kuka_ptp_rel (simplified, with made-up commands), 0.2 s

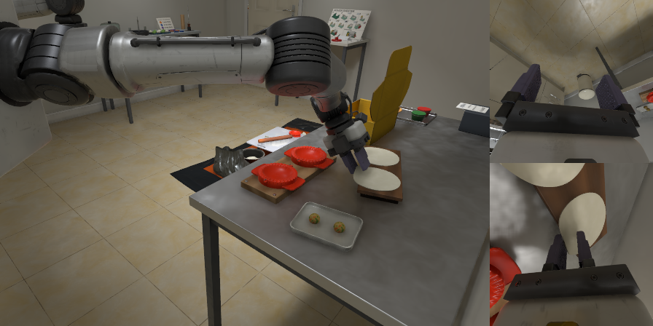R joints 41 97 -72 82 66 -74 28, 248 -811 52, -29 -49 -82, -43 -70 57, 21. L joints 94 13 -81 101 96 -98 89, 447 -35 237, 0 0 -100, 0 -100 0, 94. Torso joints 268. Base. Camera -488 -551 442, 88 3 -47, 5 -100 1

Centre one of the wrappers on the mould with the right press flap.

R: PTP_REL {A1 -0.01, A2 0.05, A3 -0.03, A4 0.05, A5 0.02, A6 0.04, A7 0.02}
R: GRIP(18.0)
